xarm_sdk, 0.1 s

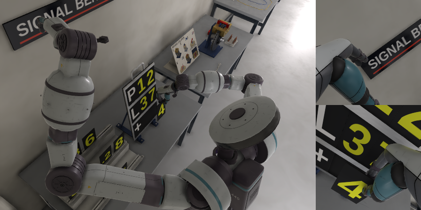R 637 -245 279, -12 0 -99, 96 27 -11, 0, tips 22 47 153, 29 67 154, 6 66 155. L 717 338 962, 50 0 -87, -87 0 -50, 119, tips 21 14 152, 30 -130 154, 6 -130 154. Camera -5 595 1511, 40 -50 -77, -68 -73 11
right.set_servo_cartesian([637.1, -245.0, 278.8, -173.4, -2.1, 105.7])
right.set_gripper_position(0)
right.move_thumb(21.6, 47.1, 152.9)
right.move_index(29.4, 67.2, 154.4)
right.move_middle(5.6, 65.9, 154.8)
left.set_servo_cartesian([717.2, 338.3, 961.9, -150.3, 0.2, -89.9])
left.set_gripper_position(850)
left.move_thumb(21.4, 13.5, 151.9)
left.move_index(29.9, -129.6, 153.6)
left.move_middle(5.8, -130.1, 154.5)

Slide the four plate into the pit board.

right.set_servo_cartesian([652.2, -292.7, 257.0, -172.7, -2.4, 105.9])
right.set_gripper_position(2)
right.move_thumb(22.4, 57.9, 149.3)
right.move_index(29.9, 61.6, 152.2)
right.move_middle(6.1, 62.1, 152.8)
left.set_servo_cartesian([717.5, 338.3, 961.6, -150.4, 0.3, -89.9])
